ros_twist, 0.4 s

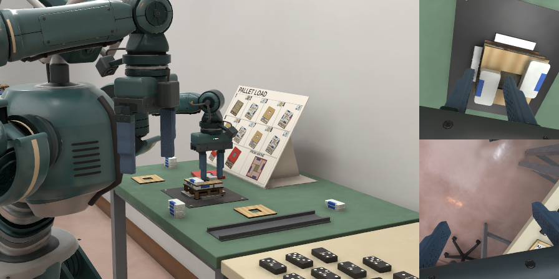R 353 -221 272, 0 0 -100, 0 100 0, 110. L 140 520 57, 0 0 -100, -65 -76 0, 40. Base. Camera 775 -974 456, -39 90 -18, 92 39 0

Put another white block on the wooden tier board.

right_twist: {linear: {x: 0.000, y: 0.000, z: 0.000}, angular: {x: 0.00, y: 0.00, z: 0.00}}
right_gripper: {position: 0.110}
left_twist: {linear: {x: 0.014, y: 0.001, z: 0.040}, angular: {x: 0.00, y: 0.00, z: 0.00}}
left_gripper: {position: 0.040}
cmd_vel: {linear: {x: 0.000, y: 0.000}, angular: {z: 0.000}}
